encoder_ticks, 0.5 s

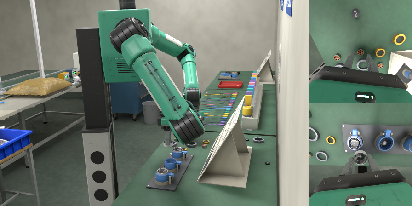R joints 34 30 -98 130 30 -95 107, 207 -62 105, -1 1 -100, -11 -99 -1, 44. L joints 59 42 -115 117 -135 64 -34, 342 174 48, -1 -1 -100, 82 -57 0, 39. Torso joints 835. Base. Camera 195 -1530 684, -3 96 -26, 100 2 -5
2433,2384,934,3527,2391,969,3270,44,2723,2523,739,3374,513,2777,1662,39,835,0,0,2048

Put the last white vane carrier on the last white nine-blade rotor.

2356,2595,1043,3557,2377,1076,3483,35,2723,2523,739,3374,514,2777,1662,39,835,0,0,2048
